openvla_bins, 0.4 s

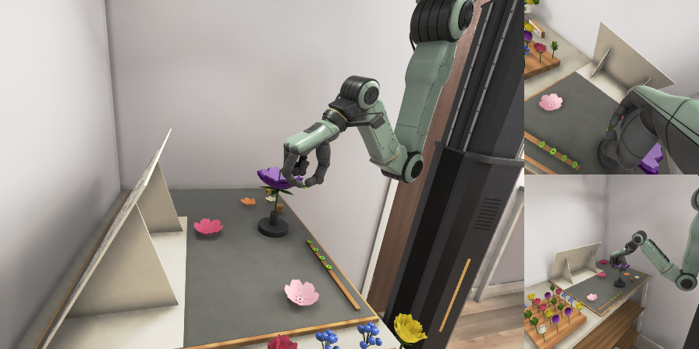R 97 30 621, -9 95 30, -96 0 -27, 0, tips 22 42 129, 25 67 131, 8 52 86, -13 49 76. Base. Camera 391, 9 -95 -31

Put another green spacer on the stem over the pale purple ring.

100 84 166 128 128 128 0 128 128 128 128 128 128 128 128 128 128 128 128 128 128 128
